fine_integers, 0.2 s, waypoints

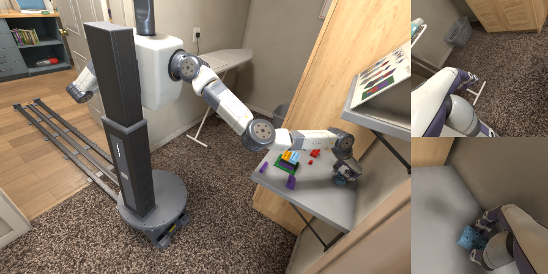R 268 -880 22, 0 0 -100, 37 -93 0, 25, tips 15 28 124, 24 68 125, 7 68 125, -10 40 61, -21 40 55. L 320 300 -10, 0 0 -100, -77 64 0, 96, tips 15 12 123, 21 -106 124, 4 -106 125, -13 -107 122, -28 -104 102. Camera -552 -631 610, 71 37 -60, 53 -85 10
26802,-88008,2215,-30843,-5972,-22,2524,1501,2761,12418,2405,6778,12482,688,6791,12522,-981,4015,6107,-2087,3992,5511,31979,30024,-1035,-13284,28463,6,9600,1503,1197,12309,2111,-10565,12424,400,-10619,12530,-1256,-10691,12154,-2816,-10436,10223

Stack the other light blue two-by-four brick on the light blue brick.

26603,-85967,4022,-30819,-6059,41,1057,1919,6512,10745,2142,4872,11845,549,4852,11685,-984,4014,5902,-2085,3984,5336,31946,30042,-1075,-13257,28474,2,9600,1502,1196,12309,2112,-10564,12424,400,-10617,12530,-1256,-10692,12153,-2816,-10435,10223
